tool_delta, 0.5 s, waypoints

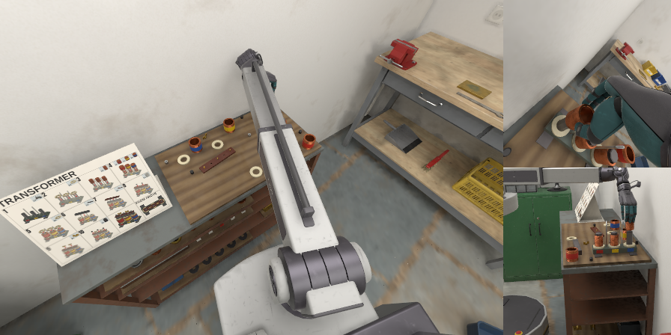R 64 655 906, 0 100 0, 78 0 63, 35, tips 15 20 122, 21 69 123, 4 71 124, -12 63 120, -28 64 108. Base. Camera 837, 0 82 57, 100 0 0

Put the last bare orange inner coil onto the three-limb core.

R499502525500500500485t501518495i499490498m501492498r500500500 B500500500
